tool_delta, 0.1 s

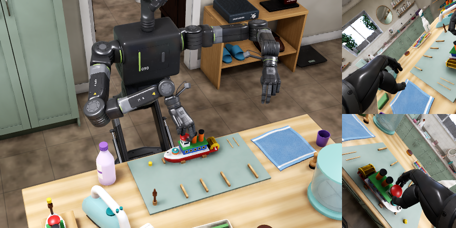R 75 1294 1430, -1 100 0, 66 0 -75, 36, tips 15 22 124, 23 72 125, 6 72 125, -11 43 56, -22 42 51. L 413 1186 1543, -4 94 -34, 7 34 94, 34, tips 15 -22 125, 24 -71 125, 6 -72 125, -10 -41 66, -22 -39 60. Base. Camera 1429, 1 64 77, 100 -1 0

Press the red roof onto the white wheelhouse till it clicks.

R500500500500500500485t501510498i499494499m500494499r500500500l501499500 L500500500500500500501i500499500m500500500r500500499l500500500 B500500500
